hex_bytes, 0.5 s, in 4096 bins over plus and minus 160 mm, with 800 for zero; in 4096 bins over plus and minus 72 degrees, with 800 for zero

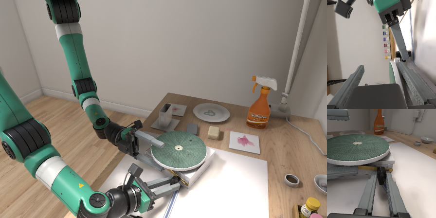R 28 519 434, 73 34 59, 62 2 -79, 20. L -9 455 481, 82 0 -58, 0 100 0, 80. Base. Camera 553, 0 52 86, 100 0 0

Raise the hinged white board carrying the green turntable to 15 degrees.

800800800800800800FFF7E17967EB8517D27FB000800800800
